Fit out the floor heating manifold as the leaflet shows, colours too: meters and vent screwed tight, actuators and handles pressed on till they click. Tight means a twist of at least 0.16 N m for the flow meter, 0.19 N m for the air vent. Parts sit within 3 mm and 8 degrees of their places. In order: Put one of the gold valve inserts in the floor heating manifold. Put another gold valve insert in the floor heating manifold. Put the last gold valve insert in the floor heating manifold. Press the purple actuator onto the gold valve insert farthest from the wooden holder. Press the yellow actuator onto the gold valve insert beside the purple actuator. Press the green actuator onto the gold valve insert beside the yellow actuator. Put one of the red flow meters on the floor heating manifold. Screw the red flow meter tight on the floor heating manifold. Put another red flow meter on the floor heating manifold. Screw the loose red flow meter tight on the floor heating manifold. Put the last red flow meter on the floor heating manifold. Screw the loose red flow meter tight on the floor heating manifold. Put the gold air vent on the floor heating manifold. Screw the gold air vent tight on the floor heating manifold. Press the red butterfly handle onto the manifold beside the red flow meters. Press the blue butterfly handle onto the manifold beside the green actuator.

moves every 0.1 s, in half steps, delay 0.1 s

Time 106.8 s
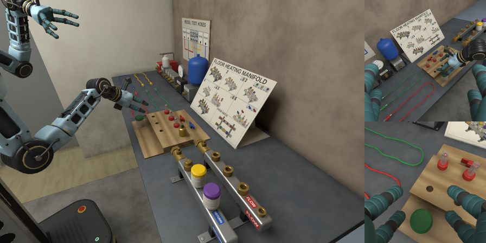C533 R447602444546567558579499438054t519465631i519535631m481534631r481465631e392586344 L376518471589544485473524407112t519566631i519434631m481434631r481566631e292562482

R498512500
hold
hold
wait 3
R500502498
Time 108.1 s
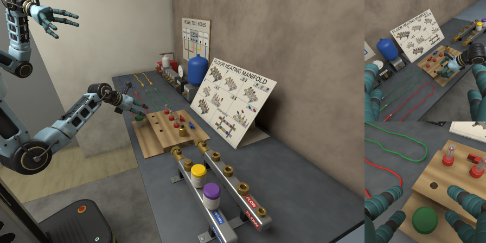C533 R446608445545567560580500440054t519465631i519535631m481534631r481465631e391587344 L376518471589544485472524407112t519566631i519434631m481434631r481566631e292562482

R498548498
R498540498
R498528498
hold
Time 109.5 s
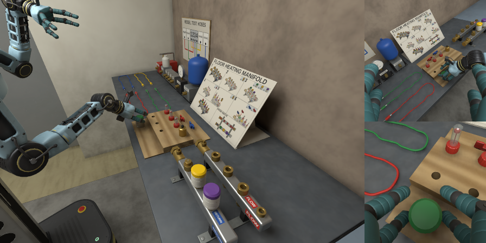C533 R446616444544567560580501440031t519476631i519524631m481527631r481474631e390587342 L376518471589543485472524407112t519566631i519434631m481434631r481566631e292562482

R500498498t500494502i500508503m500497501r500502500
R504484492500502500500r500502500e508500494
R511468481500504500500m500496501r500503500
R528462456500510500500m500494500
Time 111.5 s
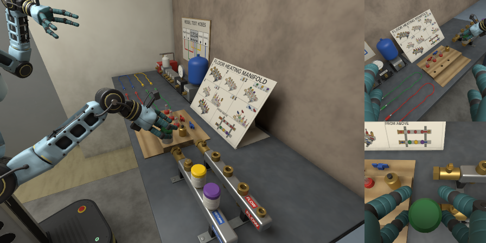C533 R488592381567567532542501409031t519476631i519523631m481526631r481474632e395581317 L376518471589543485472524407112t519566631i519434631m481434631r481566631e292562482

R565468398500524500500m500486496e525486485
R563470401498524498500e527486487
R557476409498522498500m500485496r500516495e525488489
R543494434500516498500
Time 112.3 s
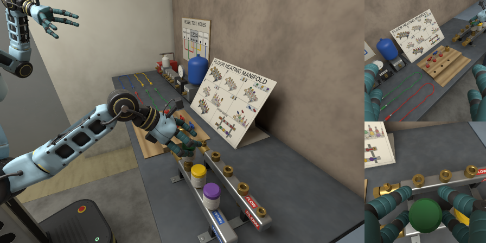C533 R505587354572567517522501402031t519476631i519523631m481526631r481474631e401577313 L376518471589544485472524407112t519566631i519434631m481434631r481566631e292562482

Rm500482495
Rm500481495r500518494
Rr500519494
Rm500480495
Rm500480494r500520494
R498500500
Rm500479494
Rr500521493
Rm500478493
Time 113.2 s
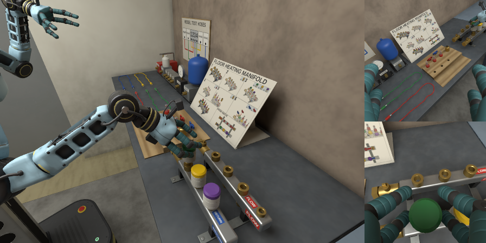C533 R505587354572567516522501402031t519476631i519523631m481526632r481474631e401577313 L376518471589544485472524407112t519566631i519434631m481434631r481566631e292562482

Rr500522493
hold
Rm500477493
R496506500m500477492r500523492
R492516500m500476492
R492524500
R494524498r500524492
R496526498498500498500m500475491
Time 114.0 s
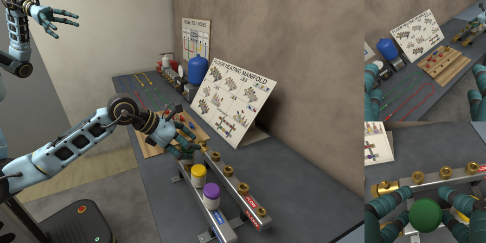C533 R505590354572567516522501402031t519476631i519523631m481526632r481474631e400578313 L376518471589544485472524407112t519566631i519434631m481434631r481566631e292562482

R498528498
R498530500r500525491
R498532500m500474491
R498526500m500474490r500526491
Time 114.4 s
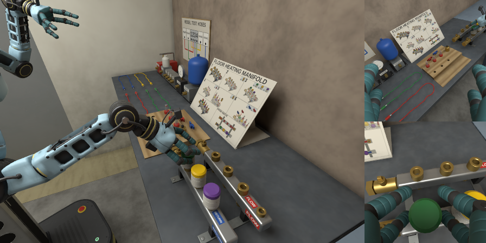C533 R505595354573566516522500402031t519476631i519523631m481526632r481474631e398579314 L376518471589544485472524407112t519566631i519434631m481434631r481566631e292562482

R498516498
Rm500473490r500526491
Rr500527491
Rm500472490
Rm500472489r500527490
R498510500r500528490
R498504500m500471489
R498496500
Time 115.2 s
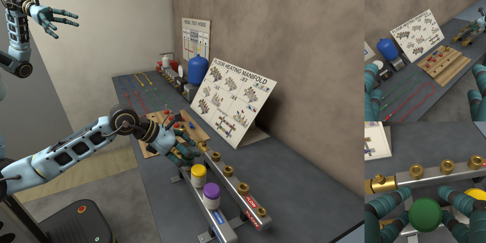C533 R505596354573566516522499402031t519476631i519523631m481526631r481474631e397579314 L376518471589543485472524407112t519566631i519434631m481434631r481566631e292562482

R498494500
Rm500470488r500529489
hold
Rr500530489
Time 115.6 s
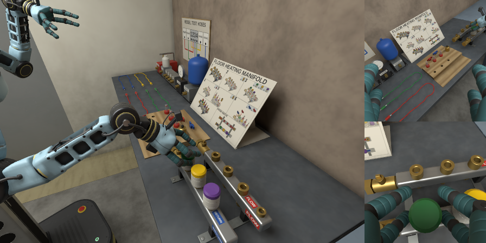C533 R505595354573567516522499402031t519476631i519523631m481526631r481474631e397579314 L376518471589544485472524407112t519566631i519434631m481434631r481566631e292562482

Rm500469488
Rr500530488
Rt500491501i500510500m500478491r500521492
R498498498t500491500m500479491r500520492
Rm500481492r500518492
Rt500497500m500482492r500517493
R496498500m500483493r500516494
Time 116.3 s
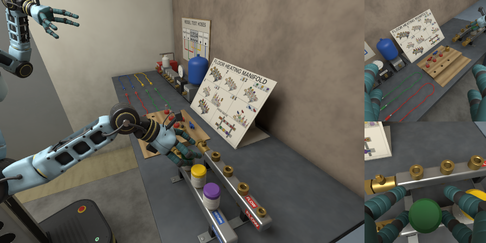C533 R505596354573566516522500402047t519468631i519531631m481526631r481474631e397579314 L376518471589544485472524407112t519566631i519434631m481434631r481566631e292562482

Rm500485494r500515494
R496484500m500486495r500514495e506494494
R496460498m500487496r500513496e516490491
R490434505500498502500m500488496r500511497e526486491
R481420517496496506500m500489497r500510497e538486494
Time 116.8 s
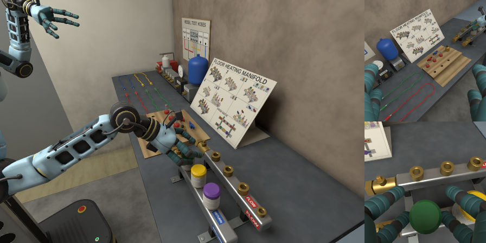C533 R505593354573566516522500402050t519467631i519533631m481526630r481474630e398578314 L376518471589544485472524407112t519566631i519434631m481434631r481566631e292562482

R466440540491488515500m500499500r500499500e544484498
R451476563487482523500m500513503r500488503e544486502
R438508581484476529500m500515504r500485504
R431524590482472531500m500512503
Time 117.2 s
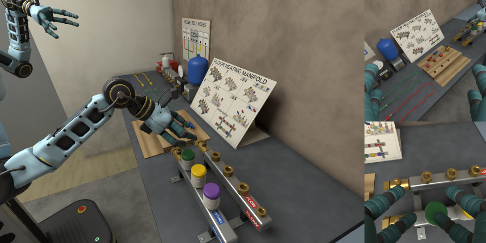C533 R500583360568571517527497404050t519467631i519533631m481520628r481479629e405576313 L376518471589544485472524407112t519566631i519434631m481434631r481566631e292562482

R427530592480470531500m500507501
R427532592480470531500r500497500
R427532594480470533500
R427532594480470533500e549494553
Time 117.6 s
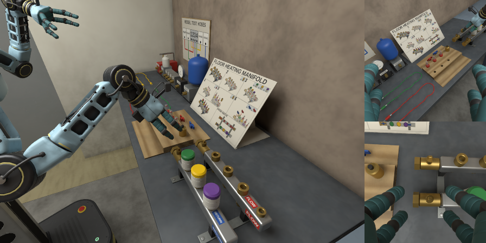C533 R488587376551584518543492410050t519467631i519533631m481532631r481468631e412575317 L376518471589544485473524407112t519566631i519434631m481434631r481566631e292562482

R427532594480470533500
R427532594482470533500
R427532594482470533500
R427532596482470531500
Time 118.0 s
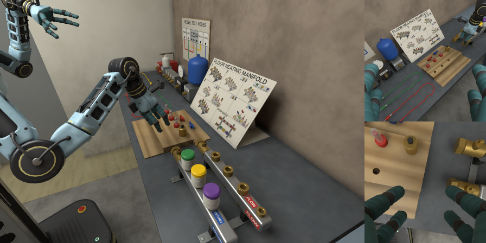C533 R475592392532594514560492420050t519467631i519533631m481533631r481467631e420574328 L376518471589544485473524407112t519566631i519434631m481434631r481566631e292562482

R427532594482472531500
R427530594482472531500e523486589
R434526584483474527500e530476573
R448520569487478523500e531472556
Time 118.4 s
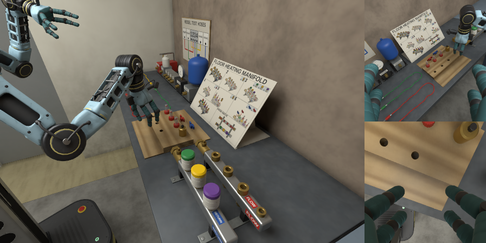C533 R462598409512599506573496432050t519467631i519533631m481533631r481467631e424574343 L376518471589544485473524407112t519566631i519434631m481434631r481566631e292562482

R464516544491486517500e522478537
R479508521e513488519
R492504506
hold
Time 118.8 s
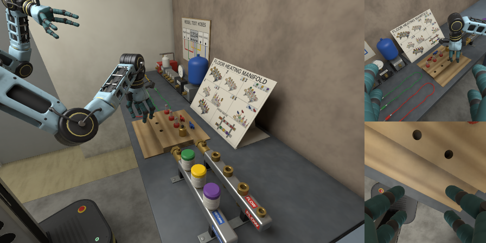C533 R455601419501600499580499440050t519467631i519533631m481533631r481467631e428570351 L376518471589544485473524407112t519566631i519434631m481434631r481566631e292562482

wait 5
R498502498
hold
hold
Re512490491
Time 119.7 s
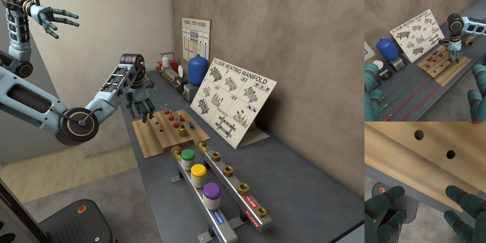C533 R455601419500600500580500440050t519467631i519533631m481533631r481467631e428570351 L376518471589544485472524407112t519566631i519434631m481434631r481566631e292562482

Re533470478
Re552450469
Re558436467
Re558430469
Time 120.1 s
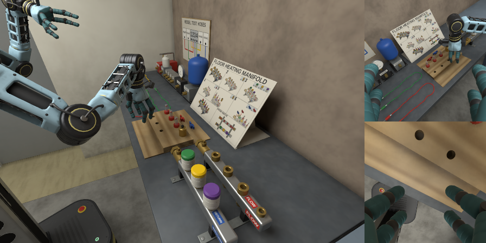C533 R455601419501600500580499440050t519467631i519533631m481533631r481467631e433566349 L376518471589543485472524407112t519566631i519434631m481434631r481566631e292562482

Re555426473
Re549424479
R502500496
Re518466491
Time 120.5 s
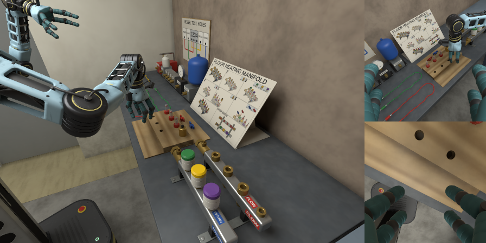C533 R455601419501600499580499440050t519467631i519533631m481533631r481467631e442553344 L376518471589543485472524407112t519566631i519434631m481434631r481566631e292562482

hold
hold
hold
hold
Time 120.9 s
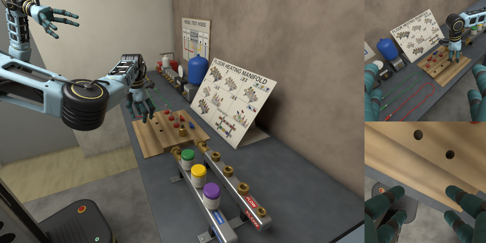C533 R455601419500600500580500440050t519467631i519533631m481533631r481467631e444549343 L376518471589544485472524407112t519566631i519434631m481434631r481566631e292562482

B504498500
B514493500
B526487500
B537483500
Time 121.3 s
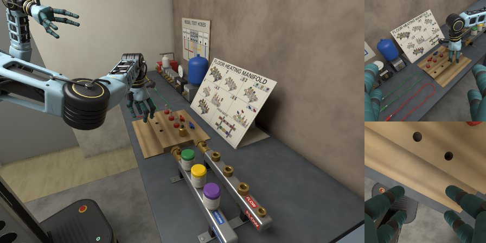C533 R457601419500600500580500440050t519467631i519533631m481533631r481467631e447549344 L377517471589543485473524407112t519566631i519434631m481434631r481566631e295562483

B544479500
B546478500
B544479501
B539481501
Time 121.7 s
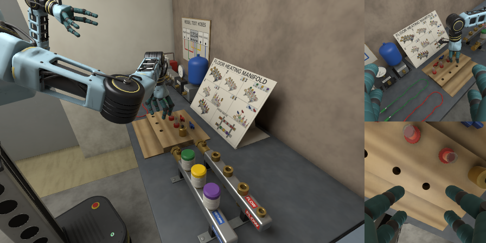C533 R477601426500600500580500440050t519467631i519533631m481533631r481467631e466549350 L398518478589544485472524407112t519566631i519434631m481434631r481566631e314562489

B529486500
B516492500
hold
hold
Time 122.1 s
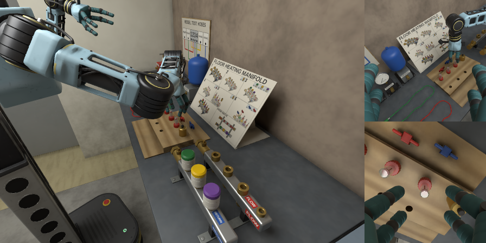C533 R492602430499600500580500440050t519467631i519533631m481533631r481467631e480549354 L413518483589544485472523407112t519566631i519434631m481434631r481566631e327562493

hold
hold
hold
hold
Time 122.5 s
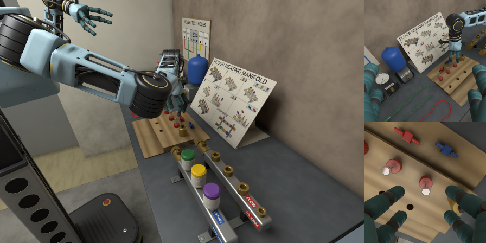C533 R490601430500600500580500440050t519467631i519533631m481533631r481467631e480549355 L411518482589543485473524407112t519566631i519434631m481434631r481566631e327562493

hold
R496518498t500505500i500495500m500495500r500505500
R498538498t500512500i500488500m500488500r500512500
R498554498t500512500i500488500m500488500r500512500
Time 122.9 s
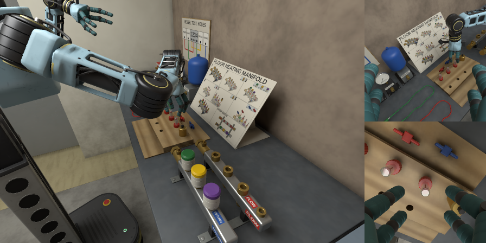C533 R491602430500600500580500440048t519468631i519532631m481533631r481468631e480549355 L411518482589543485473524407112t519566631i519434631m481434631r481566631e327562493

R498558496t500505500i500492500r500508500
R498558496t500508498i500489497m500489497r500511497
R498558498t500504500i500496500m500496500r500504500
R498554500t500509497i500488496m500488496r500512496
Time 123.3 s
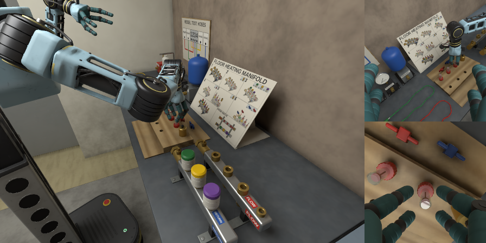C533 R490611430500600499580500440025t519479631i519520631m481520631r481480631e478552355 L411518482589544485473524407112t519566631i519434631m481434631r481566631e327562493

R500546498t500500501i500501501m500501501r500499501
R500530498
hold
R498504498
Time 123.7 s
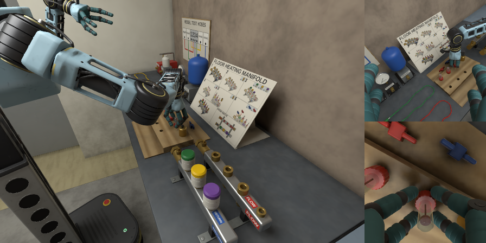C533 R491619430499600499580500440016t519483631i519516630m481516630r481484630e477555356 L411518482589544485473524407112t519566631i519434631m481434631r481566631e327562493

hold
hold
hold
Rt500506499i500495500m500496500r500504500
R500502500
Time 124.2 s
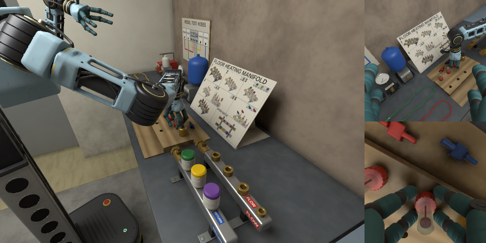C533 R490620430500600500580500440019t519482631i519518631m481518631r481482631e477555356 L411518482589544485473524407112t519566631i519434631m481434631r481566631e327562493

Rt500505500i500495500r500504500
Rt500504500i500495500m500496500r500504500
R498502498t500504500i500495500m500496500r500504500
Rt500505500i500495500m500496500r500504500
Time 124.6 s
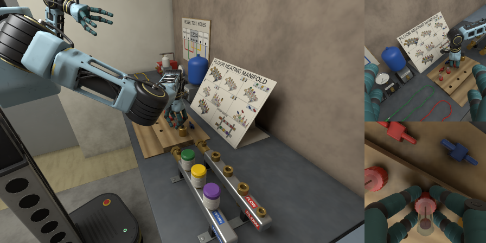C533 R491620430500600500580500440008t519489631i519512631m481514631r481486631e477555356 L411518482589544485473524407112t519566631i519434631m481434631r481566631e327562493

Rt500505500i500495500m500496500r500504500
R498498498t500505500i500495500m500496500r500505500
R498480498i500495500m500495500r500499500
R500458498m500495500r500499500
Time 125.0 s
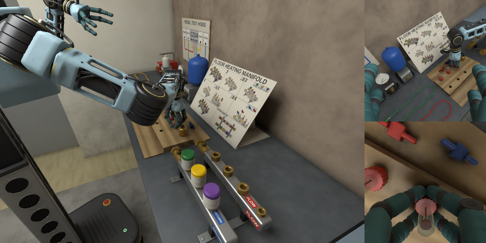C533 R490620430500600500580500440000t519493631i519508632m481511631r481490631e477555356 L411518482589544485473524407112t519566631i519434631m481434631r481566631e327562493

R500436498m500494500
R502422494500496500500t500511495i500484492m500486493r500516493
R507420480500476500500t500520488i500471481m500473483r500530483e519464479
R520428459500454500500t500527482i500462470m500466472r500538473e520458461
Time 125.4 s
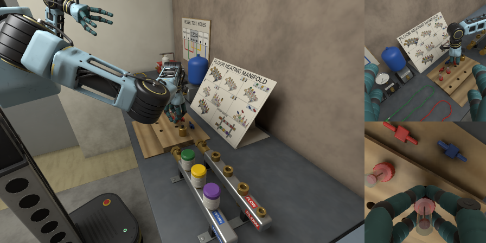C533 R491610430500600500581500441000t519494632i519507632m481506632r481490631e478552354 L411518482589544485473524407112t519566631i519434631m481434631r481566631e327562493

R532450430500424500500i500463471m500468475r500534475e517454437
R543472408500400502500t499525484
R551488395498386502500
R552494391498380502500
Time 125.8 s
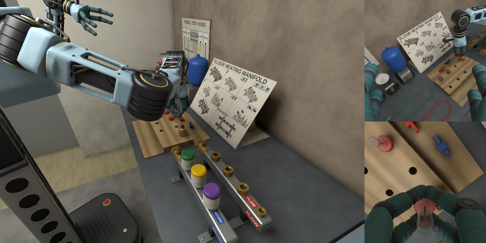C533 R496600420501600501597499476000t520496630i519506632m481504630r481494630e481545344 L411518482589543485473524407112t519566631i519434631m481434631r481566631e327562493

R552496391500380500500t499524484
R552494391500380500500
R552494391500378500500
R552494391498378500500
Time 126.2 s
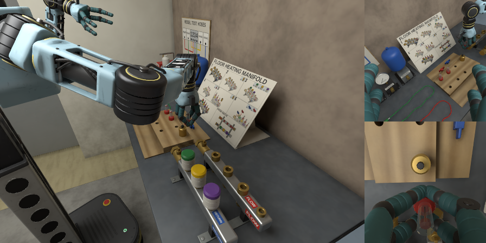C533 R505599401500600501589499546000t520496630i519506632m481504630r481494630e480537329 L411518482589543485473524407112t519566631i519434631m481434631r481566631e327562493

R552494391498378500500
R552496391498380500500
R552494393500380500500
R552494391500380500500
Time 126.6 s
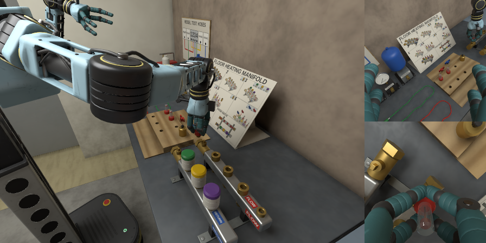C533 R514598382500600500535500594000t520496630i519506632m481504630r481494630e476529318 L411518482589543485473524407112t519566631i519434631m481434631r481566631e327562493

R552494393500378500500
R552494393500378500500
R552494393500378498500
R552494391500380498500
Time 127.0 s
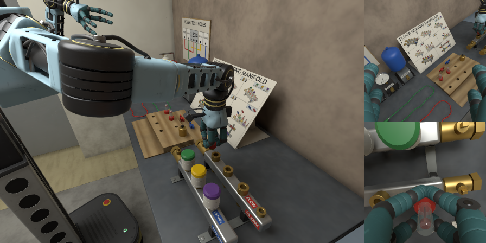C533 R524597363499600501464499593000t520496630i519506632m481504630r481494630e472522311 L411518482589543485473524407112t519566631i519434631m481434631r481566631e327562493

R552494391500380498500
R550494393498380498500
R549494397498384498500
R543498408500396498500
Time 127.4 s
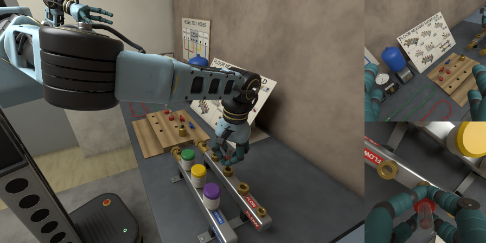C533 R533596345500600501411499546000t520496630i519506632m481504630r481494630e469519309 L411518482589544485473524407112t519566631i519434631m481434631r481566631e327562493

R531512434500424498500
R516526463498456498500
R505524486498480498500
hold
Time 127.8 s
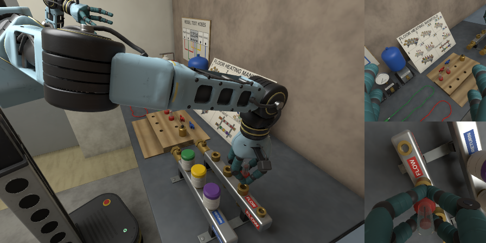C533 R539597332500600501400500498000t520496630i519506632m481504630r481494630e470520309 L411518482589544485473524407112t519566631i519434631m481434631r481566631e327562493

hold
hold
hold
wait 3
R496500500
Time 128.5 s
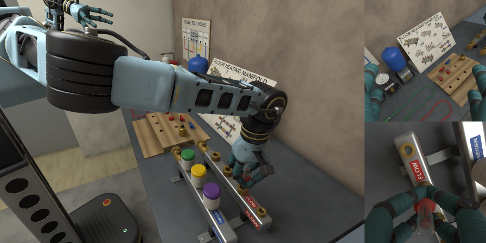C533 R539598331500600500400500495000t520496630i519506632m481504630r481494630e470520309 L411518482589544485473524407112t519566631i519434631m481434631r481566631e327562493

hold
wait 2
R498510500
R498520498500500502500
R498526498
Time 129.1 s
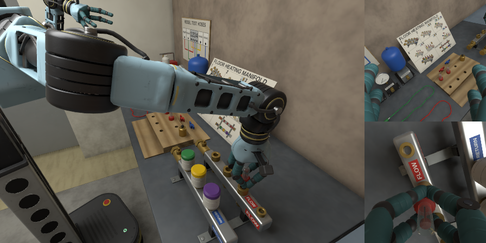C533 R539599331500600500400500495000t520496630i519506632m481504630r481494630e470520309 L411518482589544485473524407112t519566631i519434631m481434631r481566631e327562493

R500524498
R500518500
hold
hold
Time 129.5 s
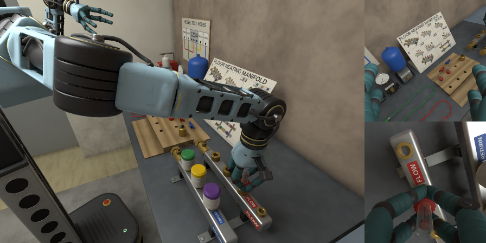C533 R539602331499600500400499495000t520496630i519506631m481504630r481494630e471522310 L411518482589544485473524407112t519566631i519434631m481434631r481566631e327562493

R498506500
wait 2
R498506500500544500500
R498506500500590500500
R498506500500622500500
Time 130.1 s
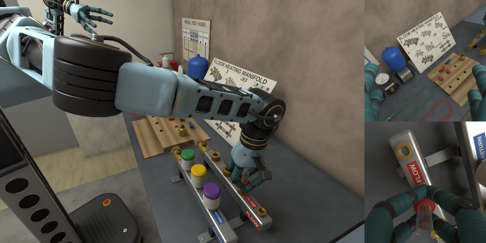C533 R539602331500600500400500501000t520496630i519506631m481504630r481494630e471522310 L411518482589544485473524407112t519566631i519434631m481434631r481566631e327562493

R498506498500634500500
R498506498500636500500
R498506498500638500500
R498506498500638500500
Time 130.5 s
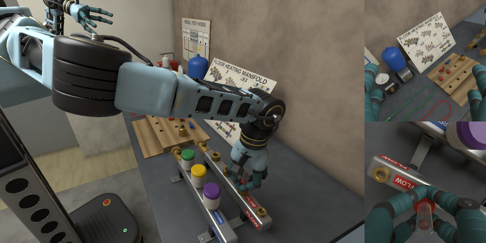C533 R539602331500600500428500569000t520496630i519506631m481504630r481494630e471522310 L411518482589544485473524407112t519566631i519434631m481434631r481566631e327562493

R498506498500636502500
R498506498500636502500
R496506498500636502500
R496506498498638500500
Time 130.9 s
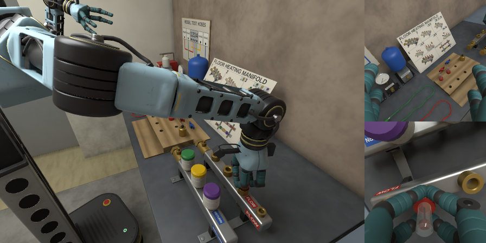C533 R540603331500600501501499600000t520496630i519506631m481504630r481494630e471522310 L411518482589544485473524407112t519566631i519434631m481434631r481566631e327562493

R496506498498638500500
R496506498498638502500
R496506498500636502500
R496506498500636502500
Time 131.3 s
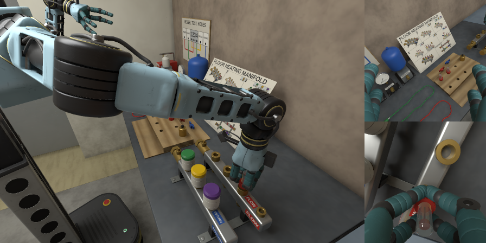C533 R540603331500600500574500567000t520496630i519506631m481504630r481494630e471522310 L411518482589544485473524407112t519566631i519434631m481434631r481566631e327562493

R496506500500636500500
R496506500498636500500
R496506500498636500500
R496506500498638502500
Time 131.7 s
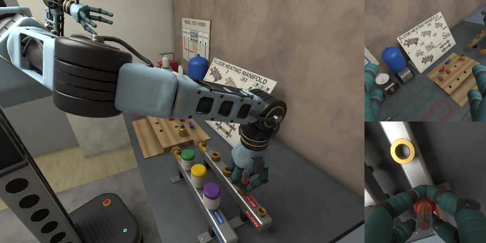C533 R540603331500600501600500492000t520496630i519506631m481504630r481494630e471522310 L411518482589544485473524407112t519566631i519434631m481434631r481566631e327562493

R496506500500638502500
R496506500500638500500
R496506500498636500500
R496506500498636502500
